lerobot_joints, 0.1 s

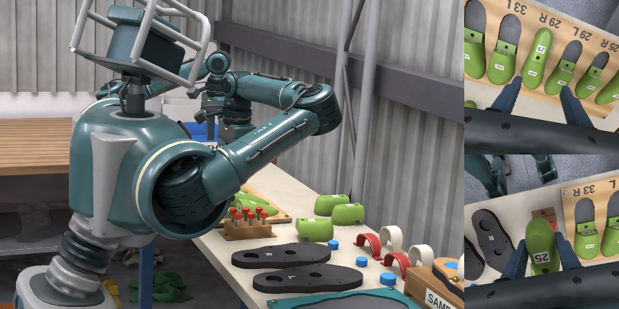R joints 116 -1 -88 96 116 -89 102, 309 96 160, 0 0 -100, 9 100 0, 41. L joints 103 73 -78 103 99 -112 32, 400 390 170, 1 0 -100, 0 100 0, 60. Torso joints 256. Base. Camera -473 -1417 633, 44 86 -24, 89 -44 5
{"right_j1.pos": 116.0, "right_j2.pos": -1.1, "right_j3.pos": -88.3, "right_j4.pos": 96.0, "right_j5.pos": 115.8, "right_j6.pos": -88.7, "right_j7.pos": 102.4, "right_grip.pos": 37, "left_j1.pos": 103.1, "left_j2.pos": 73.2, "left_j3.pos": -78.4, "left_j4.pos": 103.1, "left_j5.pos": 99.4, "left_j6.pos": -112.1, "left_j7.pos": 32.3, "left_grip.pos": 55, "t1.pos": 256.5, "forward.pos": 0.0, "left.pos": 0.0, "turn_left.pos": 0.0}

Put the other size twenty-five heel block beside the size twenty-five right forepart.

{"right_j1.pos": 116.0, "right_j2.pos": -1.0, "right_j3.pos": -88.3, "right_j4.pos": 96.1, "right_j5.pos": 115.8, "right_j6.pos": -88.7, "right_j7.pos": 102.4, "right_grip.pos": 28, "left_j1.pos": 103.1, "left_j2.pos": 73.2, "left_j3.pos": -78.4, "left_j4.pos": 103.1, "left_j5.pos": 99.4, "left_j6.pos": -112.1, "left_j7.pos": 32.3, "left_grip.pos": 55, "t1.pos": 256.5, "forward.pos": 3.6, "left.pos": 30.1, "turn_left.pos": -0.1}
